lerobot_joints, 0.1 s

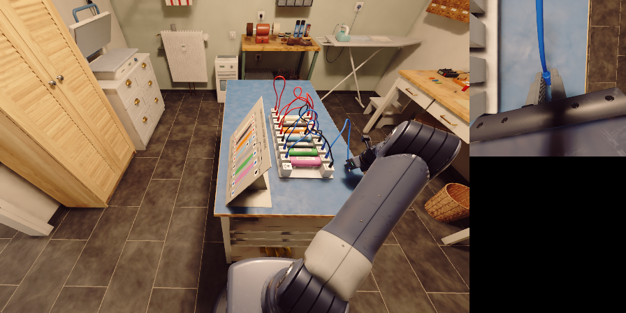R joints 42 59 63 -152 -40 -80, 579 -381 30, 46 0 -89, 28 -95 14, 13. Torso joints 517. Base. Camera 21 153 692, 68 1 -74, 2 -100 0
{"j1.pos": 42.5, "j2.pos": 59.1, "j3.pos": 63.4, "j4.pos": -151.5, "j5.pos": -40.3, "j6.pos": -80.0, "grip.pos": 11, "t1.pos": 516.9, "forward.pos": 0.0, "left.pos": 0.0, "turn_left.pos": 0.0}

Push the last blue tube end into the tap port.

{"j1.pos": 42.5, "j2.pos": 58.5, "j3.pos": 63.4, "j4.pos": -151.8, "j5.pos": -40.8, "j6.pos": -79.6, "grip.pos": 0, "t1.pos": 517.0, "forward.pos": 0.2, "left.pos": 0.0, "turn_left.pos": 0.0}
